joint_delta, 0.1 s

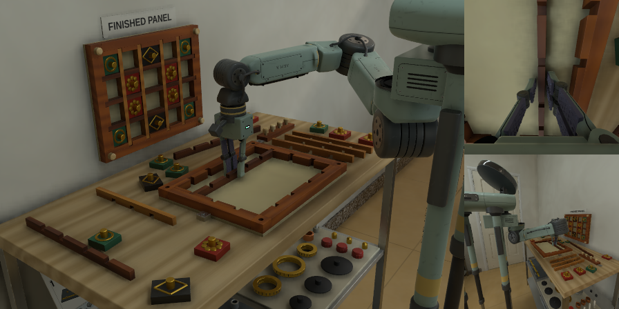R joints 53 105 -84 121 -73 88 -21, 622 67 30, -2 0 -100, 100 -1 -2, 20. Torso joints 619. Base. Camera -95 995 548, 57 -73 -38, -79 -61 -3

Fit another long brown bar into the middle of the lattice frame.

R501499501500500499499507 B500500500
